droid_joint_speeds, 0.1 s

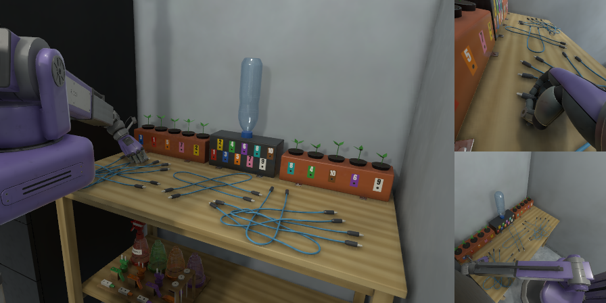R joints -29 72 264 -37 -94 162, 704 207 -5, 40 -19 -90, -48 -88 -3, 0, tips 18 35 103, 19 58 103, 6 36 87, -9 32 78, -18 32 70. Torso joints 705. Base. Camera -312 -573 444, 89 35 -30, 38 -92 5

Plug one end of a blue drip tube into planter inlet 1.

[0.00, 0.04, -0.013, 0.00, -0.03, -0.02, 1.00, 0.011, 0.065, -0.053, 0.016, -0.052, -0.054, 0.000, 0.000, 0.000, 0.000, 0.000, 0.000, 0.000, 0.000, 0.000, 0.000, 0.000, 0.000, 0.00]
